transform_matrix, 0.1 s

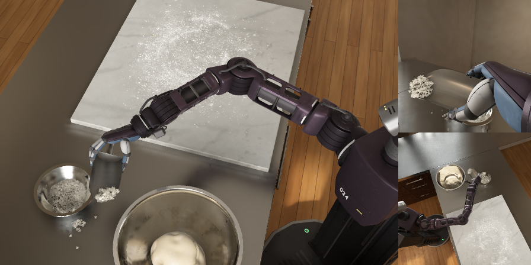R 663 -362 191, 59 43 -68, 78 -53 34, 59, tips 12 3 104, 18 77 105, 3 72 105, -10 69 102, -23 72 92. Camera 816 290 1229, -32 -49 -81, -86 50 4
matrix: 0.213 0.778 0.592 0.663 0.736 -0.526 0.427 -0.362 0.643 0.345 -0.684 0.191; gripper: 0.059; thumb: 0.012 0.003 0.104; index: 0.018 0.077 0.105; middle: 0.003 0.072 0.105; ring: -0.010 0.069 0.102; little: -0.023 0.072 0.092

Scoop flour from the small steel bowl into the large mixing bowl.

matrix: 0.130 0.826 0.548 0.630 0.789 -0.421 0.447 -0.316 0.600 0.374 -0.707 0.197; gripper: 0.045; thumb: 0.015 0.045 0.095; index: 0.017 0.047 0.102; middle: 0.004 0.060 0.103; ring: -0.010 0.064 0.101
